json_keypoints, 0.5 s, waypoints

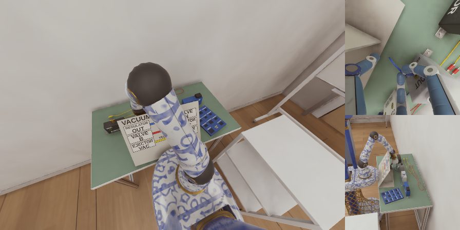R 466 140 48, 21 0 -98, 98 -4 21, 39, tips 0 -63 147, 10 1 138, -9 1 137. Base. Head -22 54. Camera 8 124 718, 55 -22 -81, -37 -93 0
{"arm": {"points": [440.3, 139.9, 165.0, 437.0, 140.8, 41.5, 494.3, 138.4, 53.9], "thumb": [0.0, -63.4, 146.9], "index": [9.5, 0.8, 137.8], "middle": [-9.0, 1.2, 137.3]}, "base": [0.0, 0.0, 0.000], "head": [-0.384, 0.941]}

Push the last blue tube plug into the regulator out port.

{"arm": {"points": [452.5, 138.8, 158.8, 459.8, 139.0, 37.1, 502.4, 138.6, 47.5], "thumb": [0.0, -63.5, 146.9], "index": [0.3, 0.2, 132.7], "middle": [0.1, 0.4, 132.6]}, "base": [-0.1, 0.0, 0.000]}
